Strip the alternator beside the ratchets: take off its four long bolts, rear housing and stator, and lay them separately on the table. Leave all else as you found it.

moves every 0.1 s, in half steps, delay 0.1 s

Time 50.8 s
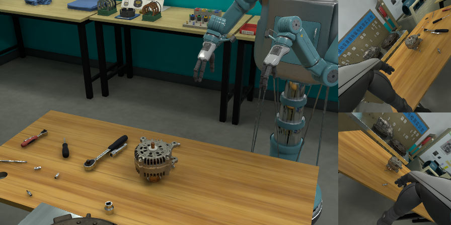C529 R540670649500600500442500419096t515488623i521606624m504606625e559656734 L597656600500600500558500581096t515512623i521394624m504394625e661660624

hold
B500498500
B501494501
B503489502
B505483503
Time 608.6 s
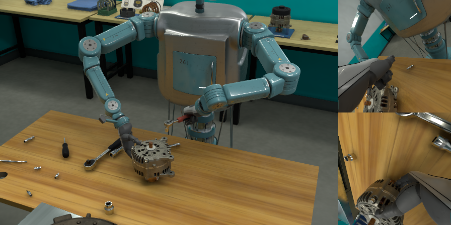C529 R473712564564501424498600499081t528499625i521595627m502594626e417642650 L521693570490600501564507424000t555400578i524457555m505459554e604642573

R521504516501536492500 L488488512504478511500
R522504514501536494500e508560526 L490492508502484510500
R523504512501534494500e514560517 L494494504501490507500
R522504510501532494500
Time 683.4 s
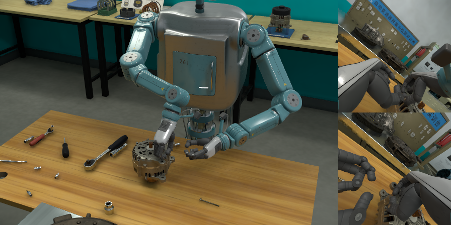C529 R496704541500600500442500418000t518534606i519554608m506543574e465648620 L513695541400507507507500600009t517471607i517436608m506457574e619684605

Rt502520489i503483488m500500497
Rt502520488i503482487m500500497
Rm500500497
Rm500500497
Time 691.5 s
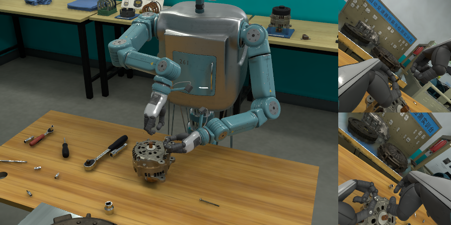C529 R488677543500600500445500416005t518533606i518562608m506544574e453633620 L494689542401509507508500600000t517462605i519449608m507456563e599692608

R502504521500466500500 L535490490495506472500
R508510521500462500500 L539502491495508467500
R508510521500462500500 L540512489494508464500
R508512521503462499500 L540522489492506464500
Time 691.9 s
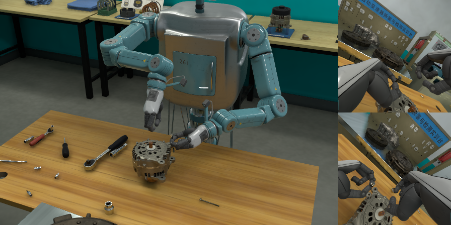C529 R488677547500600499467499406005t518533606i518562608m506544574e445634624 L501687540405528511512500599000t517462605i519449608m507456563e606688603

R508510521503462499500 L537528490492506464500
R508510521500462500500e469502519 L535536491492508464500
R508510521500462500500 L535536490491508465500
R508512521500462500500 L535538490490508465500
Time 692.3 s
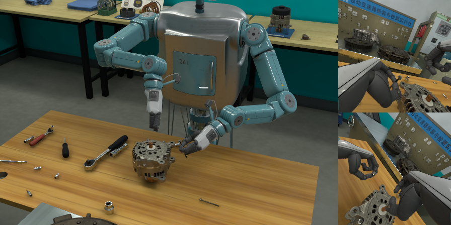C529 R489679551500600500494500400005t518533606i518562608m506544574e438636627 L510693538416553513517502599000t517462605i519449608m507456563e612682598

R510512522501462498500 L535538491490508463500
R508512521501464498500 L535538491490506463500
R508510521500464500500 L535540491490506463500
R508510521500462500500 L535538490490506465500
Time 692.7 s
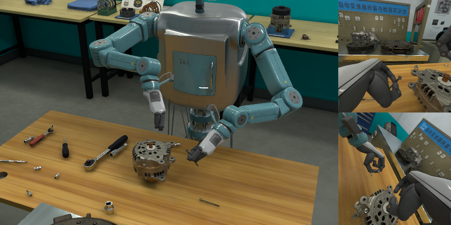C529 R491682556500600500522500402005t518533606i518562608m506544574e433637631 L518702536434574513523504597000t517462605i519449608m507456563e616677595

R508510521500462500500 L535538490491506465500
R508510521500462500500 L535540491492508464500
R508510521500462500500 L532540492492508464500
R509510519501464498500 L532540492490506465500
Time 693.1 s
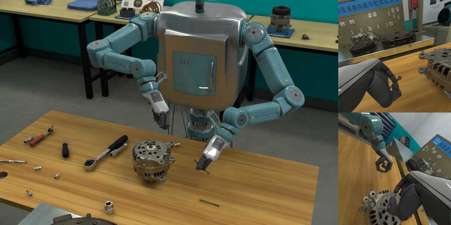C529 R493684560500600500548500412005t518533606i518562608m506544574e431639634 L526711534455589510529503596000t517462605i519449608m507456563e616674593

R508510517501470498500e496500505 L532542492490506465500
R505508513500478500500 L532542492491506465500
R503504508500484500500 L529542493491506465500
L522546495492506470500
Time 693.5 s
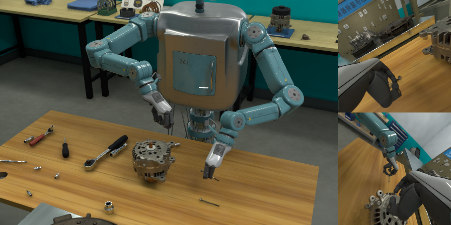C529 R495686564500600499566499425005t518533606i518562608m506544574e429640635 L534721532480598505534502594000t517462605i519449608m507456563e615673591

L517550497493506477500e486504496
L510548498496504485500
L504542500497502492500
L500534500498500495500
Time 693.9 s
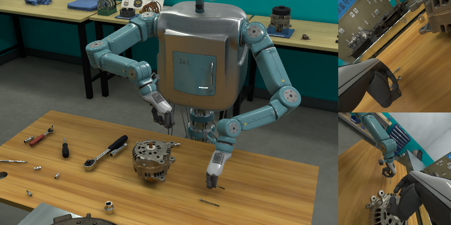C529 R495686564501600500568499427005t518533606i518562608m506544574e429640635 L539731531498600501538500593000t517462605i519449608m507456563e612674591

L500526500
L500516500
L500510500
hold
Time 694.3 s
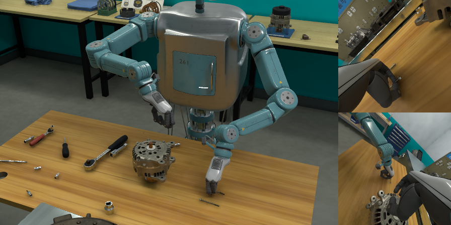C529 R495686564501600500568499427005t518533606i518562608m506544574e429640635 L539736531500600500538500593000t517462605i519449608m507456563e610676592

hold
Lt502493497i502508495
Lt501498499i501503498
Lt500501500i500499500
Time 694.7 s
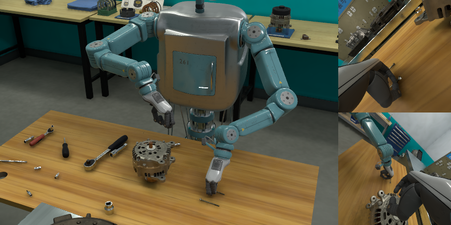C529 R495686564501600500568499427005t518533606i518562608m506544574e429640635 L539737531500600500538500593000t517463606i519449607m507456563e610676592

Lt500501500
Lt500501499i500498500
Lt500502499i499498500
Lt500506500i499492500m500500502
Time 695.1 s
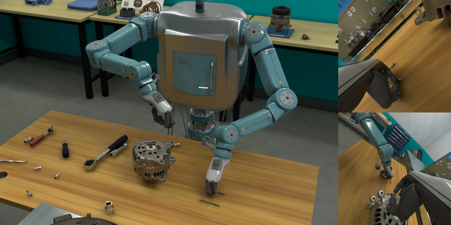C529 R495686564501600500568499427005t518533606i518562608m506544574e429640635 L539737531500600500538500593000t517465606i519448607m507456563e610676592

Lt500510501i498486500m500501506
Lt500506501i498486500m500502507
Lt500501501i498489500m500501507
Lt500497500i499497500m500500506
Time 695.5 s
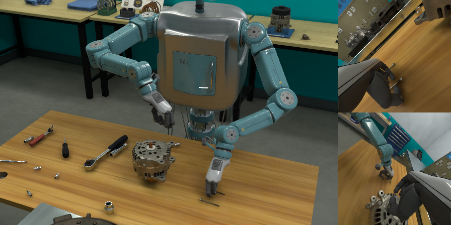C529 R495686564501600500568499427005t518533606i518562608m506544574e429640635 L539737531500600500538500593012t517473606i518435607m507457568e610676592

hold
Lt500497499i500502500
Lt501494498i501507498m500499498
L500496500t501490496i502510496m500500497
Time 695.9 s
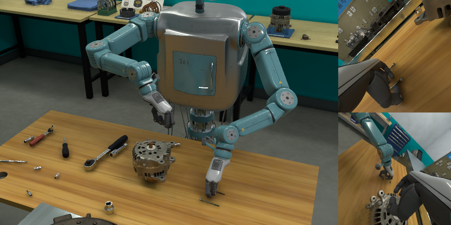C529 R495686564501600500568499427005t518533606i518562608m506544574e429640635 L539737531500600500538500593011t517470606i517432607m507457574e610676592

L500486500m500500497
L499476502t501494498i501506498m500500497
L499466508502500505500t500508504i499495504m500500502
L496460514503498512500t499510504m500500502
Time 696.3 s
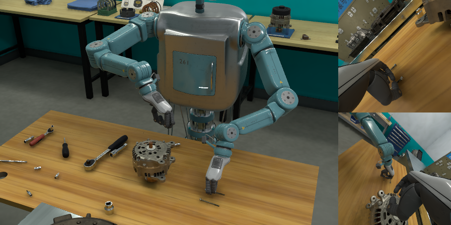C529 R495686564501600500568499427005t518533606i518562608m506544574e429640635 L539734531500600500537500593000t518461602i519442603m507457570e610675591

L492456523504494521500
L488456532505492528500m500500503
L486458540508492532500
L485460544509492535500
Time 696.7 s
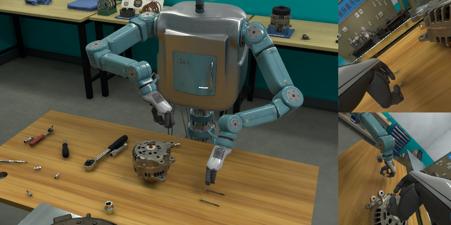C529 R495686564501600500568499427005t518533606i518562608m506544574e429640635 L536725536486599502534503594009t517470606i518436608m507457573e616675593

L485460544508492536500e539500524
L485460544508492536500
L485462544508492536500
L485462544508492536500
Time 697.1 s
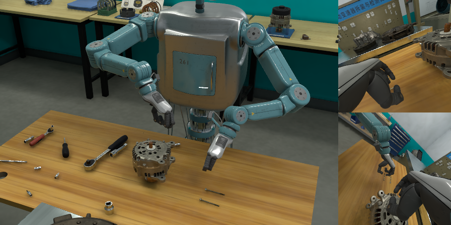C529 R495686564501600500568499427005t518533606i518562608m506544574e429640635 L532716545461592506527506596009t517470606i518436608m507457575e624675598

R500504500 L485462544508492536500
R500510500 L485462544508492536500
R500522500 L483462543506492536500
R502534501501498503500 L483462543506492536500
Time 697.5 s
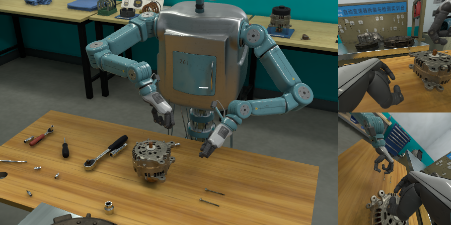C529 R495687564501600500568499427005t518533606i518562608m506544574e429641635 L528708555438578507520507598009t517470606i518436608m507457575e629678606

R502544501 L480466539508492536500
R502548501500498500500 L478470534507492538500
R500544500 L473476525507492538500
R500534500 L471480516508492536500
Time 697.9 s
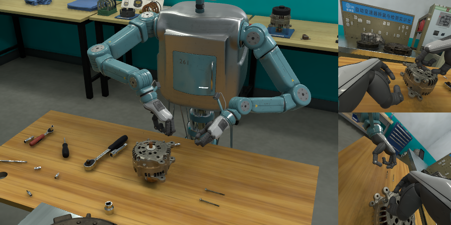C529 R495695564500600500569500428005t518533606i518562608m506544574e431645635 L523699563419558506512506599009t517470606i518436608m507457575e630684616

R501522498 L468486508508492536500
R500516500 L468490503508492536500
R500508500 L469492501507492534500
L471494502505492528500
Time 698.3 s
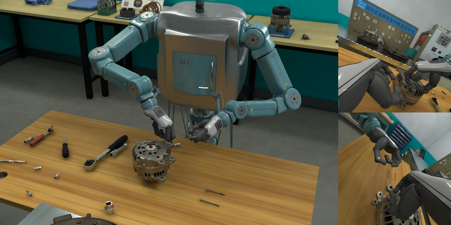C529 R495701564500600500569500428005t518533606i518562608m506544574e431648636 L516695565406534504505503600009t517470606i518436608m507457575e623691626

R500500500 L478494501504494521500
L487496501502496514500
L494498499501498507500
hold
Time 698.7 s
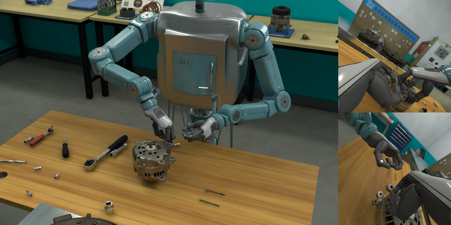C529 R495701564500600500569500428005t518533606i518562608m506544574e431648636 L511693565402518500500500600009t517470606i518436608m507457575e616696632

hold
hold
R500504500
R500506500
R500508500
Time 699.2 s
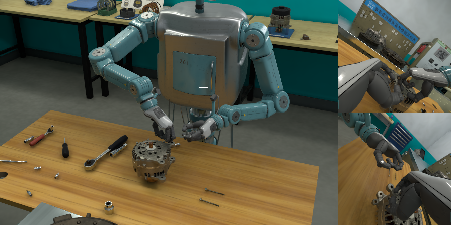C529 R495701564500600500569500428005t518533606i518562608m506544574e431648636 L511693565402517500500500600009t517470606i518436608m507457575e616697632

R500508500
R500508500
R500508500
R500506500
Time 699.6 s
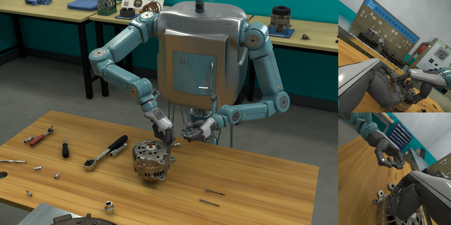C529 R495703564500600500569500428005t518533606i518562608m506544574e432649636 L511693565402517500500500600009t517470606i518436608m507457575e616697632

R499506502
R499510502
R500500500
Ri500501500
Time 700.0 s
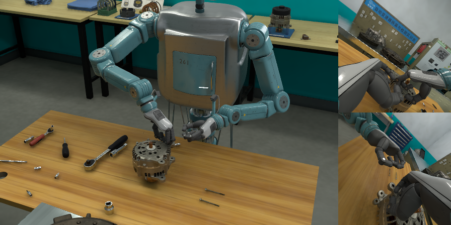C529 R495704564501600500569499428005t517532606i518561608m506544574e432650636 L511693565402517500500500600009t517470606i518436608m507457575e616697632

hold
hold
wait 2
Rt500503500i500498500
Rt500505500i500496500
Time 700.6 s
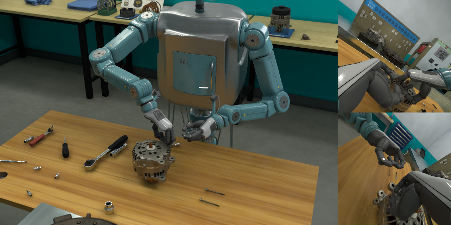C529 R495703564500600500569500428005t517533606i518562607m506544574e432649636 L511693565402517500500500600009t517470606i518436608m507457575e616697632

R499502502i500495500
Rt500498500i500495500
R500502500i500495500
Ri500495500
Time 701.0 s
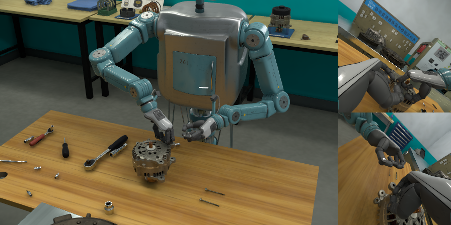C529 R495703565500600500569500428000t517535606i519557608m506544574e432649636 L511693565402517500500500600009t517470606i518436608m507457575e616697632

R500504500i500496500
Rt501504499i501497499
Rt502512494i502492494m500500497
Rt502518490i503486490
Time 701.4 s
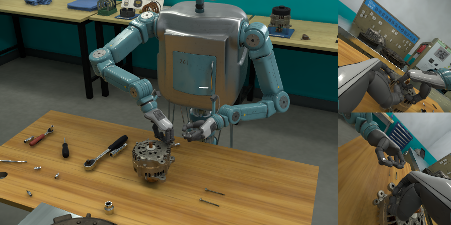C529 R495704564500600500569500428000t517533606i519553608m506544574e432650636 L511693565402517500500500600009t517470606i518436608m507457575e616697632

R500502500t502519489i503484488m500500497
Rt502520488i503482487m500500497
Rm500500497
Rm500500497
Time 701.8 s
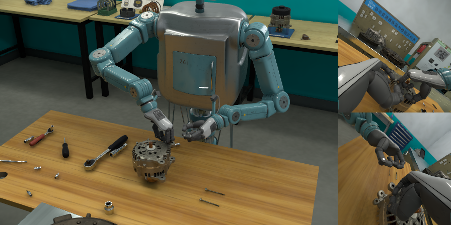C529 R495703564500600500569500428000t517534607i519554608m506544570e432650636 L511693565402517500500500600009t517470606i518436608m507457575e616697632

Rm500500497
hold
Rm500500497
hold
Rm500500497
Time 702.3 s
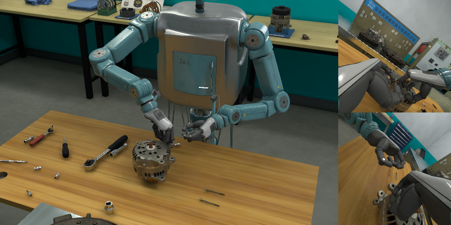C529 R495703564500600500569500428000t517535607i519554608m506544566e432649636 L511693565402517500500500600009t517470606i518436608m507457575e616697632

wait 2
Rm500501499
R500502500
R500500500
R500498500
R500496500t503519488i504483487
R500492500t502515491i503487490m500500499
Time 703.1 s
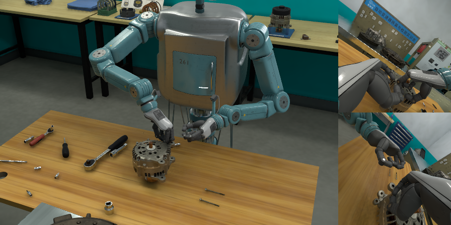C529 R495703565500600500569500428000t517534607i519553608m507545563e432649636 L511693565402517500500500600009t517470606i518436608m507457575e616697632

R500490500t501511494i502490493m500501499
R500488500t502513493i503488492
Rt502515491i503486490
Rt502514492i503487491
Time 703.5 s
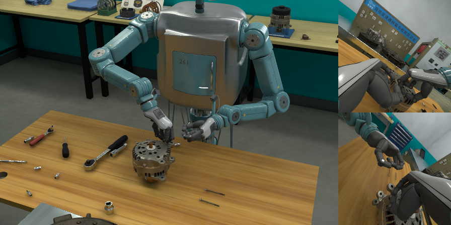C529 R495702564500600500569500428000t517535607i519553608m506546562e431649636 L511693565402517500500500600009t517470606i518436608m507457575e616697632

Rt501510495i502491494
hold
Rm500499501
R500500500
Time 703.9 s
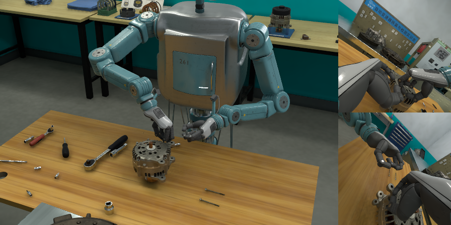C529 R495702565500600500569500428000t517535607i519553608m507546562e431649636 L511693565402517500500500600009t517470606i518436608m507457575e616697632

R500498500
R500492500
R500486500
R500478500
R500474500 L497500501
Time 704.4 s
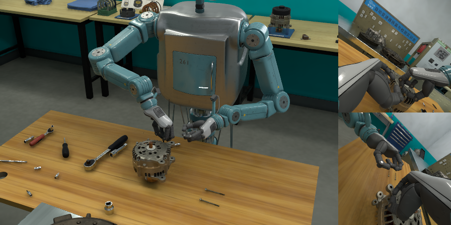C529 R495700565500600500569500428000t517535607i519553608m507545563e431648636 L511693565402517500500500600009t517470606i518436608m507457575e616697632

R500472500 L491502500
R500474500 L480504500
R500474500 L470506499
R500476500 L462506501
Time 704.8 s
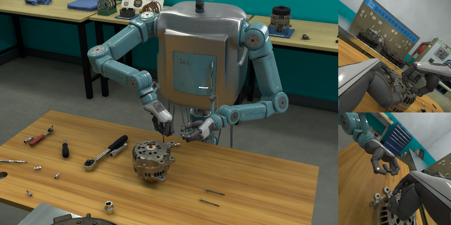C529 R495695565500600500569500428000t517535607i519553608m507545563e430645636 L509693565402517500500500600009t517470606i518436608m507457575e614697632

R500482500 L458506501
R500490500 L458508501
L461508500
R500498500 L465506500
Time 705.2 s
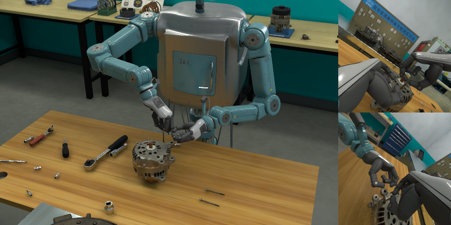C529 R495691565500600500569500428000t517535607i519553608m507545563e430644635 L501695565402517500500500600009t517470606i518436608m507457575e605700632

L469504501
L473504501
L480504500
L487502501
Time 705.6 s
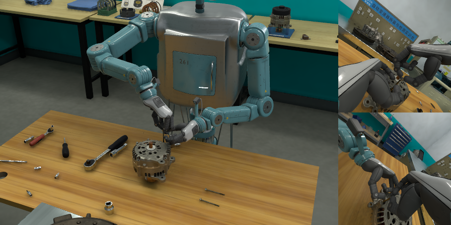C529 R495690565500600500569500428000t517535607i519553608m507545563e430644635 L494696565402517500500500600009t517470606i518436608m507457575e598701633

hold
hold
hold
Lt500495500i500505500
hold
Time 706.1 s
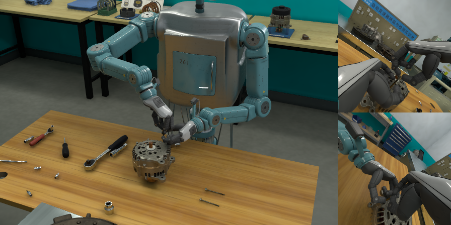C529 R495691565500600500569500428000t517535607i519553608m507545563e430644635 L492696565402517500500500600009t517470606i518436608m507457575e596701633

Li500505500
Li500505500
Lt500499500i500505500
Lt500498500i500505500
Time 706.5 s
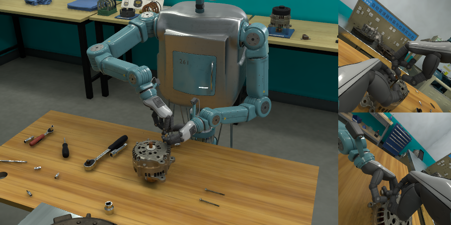C529 R495691565500600500569500428000t517535607i519553608m507545563e430644635 L492696565402517500500500600001t517466607i518441608m507457575e596701633

Lt500497500i501505500
Li500505500
Lt500497500i500500499
Lt501500499i501503498m500500499
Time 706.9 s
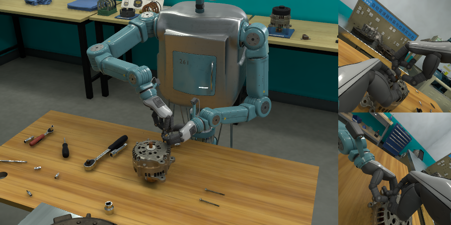C529 R495691565500600500569500428000t517535607i519553608m507545563e430644635 L492696565402518500500500600000t517463607i519446609m507457575e596701633

Lt501496496i502507495m500500497
Lt501492494i502510494
Lt501491495i502510494m500500497
Lt501491496i501510494m500500497
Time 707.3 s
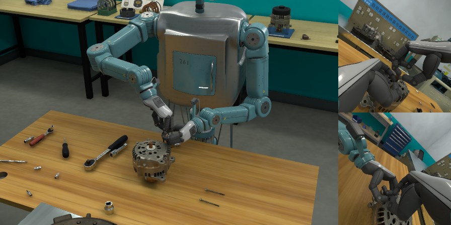C529 R495691565500600500569500428000t517535607i519553608m507545563e430644635 L492696565402518500500500600000t518462605i520448608m507457572e596701633

Lm500500497
Lm500500497
Lm500500497
Rt501512493i502489493 Lm500500497
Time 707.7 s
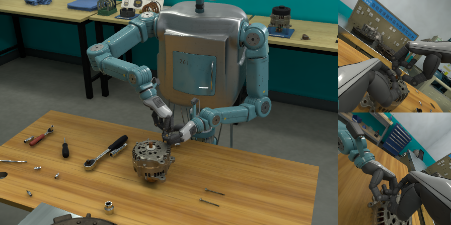C529 R495690565500600500569500428000t517535607i519553608m507545563e430644635 L492696565402517500500500600000t518461605i519449607m507457569e596701633

Rt501514492i503487491
Rt502516491i503486490 Lm500500497
Rt501515491
Rt501508496i502493496
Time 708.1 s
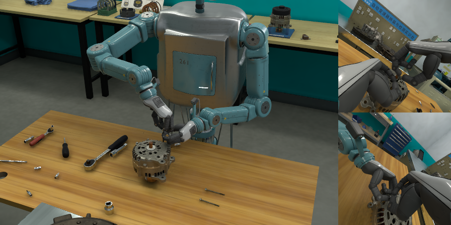C529 R495690565500600500569500428000t518535607i519553608m507545563e430644635 L492696565402517500500500600000t518461605i520449607m507457565e596701633

Rt500501500i501500500 Lm500499499
Rt500499500i500501500
Rt500498500i499502500
Rt500497500i499503500
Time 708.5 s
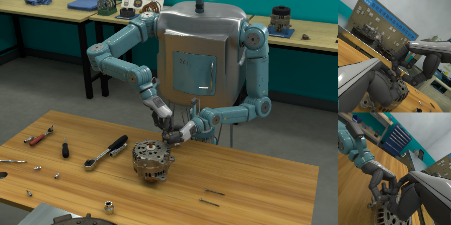C529 R495690565500600500569500428000t518534607i520553608m507545563e430644635 L492696565402517500500500600000t518461605i520449607m507456563e596701633

Rt500497500i500504500
Rt500495499i499507499m500499504
Rt500498499m500499506
Rt500501500m500500507
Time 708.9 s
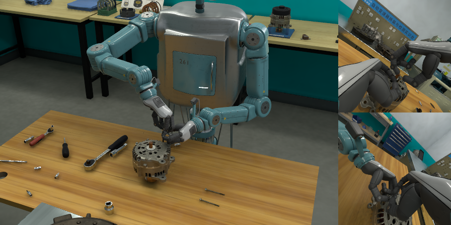C529 R495691565500600500569500428007t518530607i519558608m507544564e430644635 L492696565402517500500500600000t518461605i520449607m507456563e596701633

Rt500504500m500500506
Rm500500505
R500498500m500500504
R498492499
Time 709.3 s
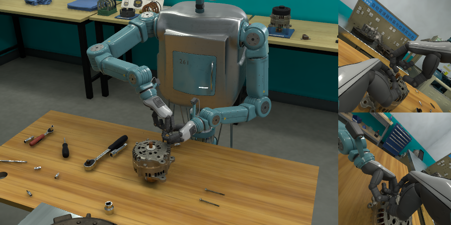C529 R495691565500600500569500428007t518531607i518562608m507544572e430644635 L492696565402517500500500600000t518461605i520449607m507456563e596701633

R496484498
R491474500 L500494500
R482462501 L500488500
R471454500 L500476500
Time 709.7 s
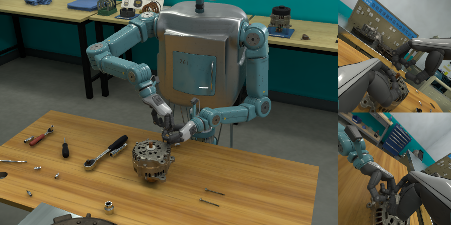C529 R494687564500600500569500428006t518532607i518562608m507544574e430642635 L492696565402518500500500600000t518461605i520449607m507456563e596701633

R462452501501500498500 L501466498
R457458503501504494500 L506460496500502496500
R456470504499510487500e469490530 L513464495500502491500
R459484508501514478500 L525474489499504482500
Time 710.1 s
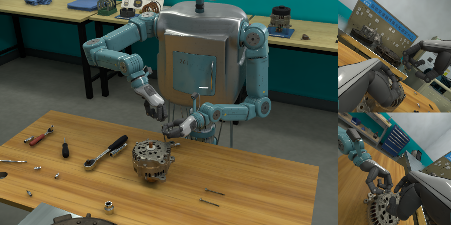C529 R487678565502600500568499427006t518532607i518562608m507544574e426638638 L493689565402519500500500600000t518461605i520449607m507456563e596701631

R462494511503518473500 L538484484498506475500e548476438
R466504513502520470500 L546494481499508469500
R468508512502522470500 L549502478499510464500
R466508513503522469500 L549510478497510463500
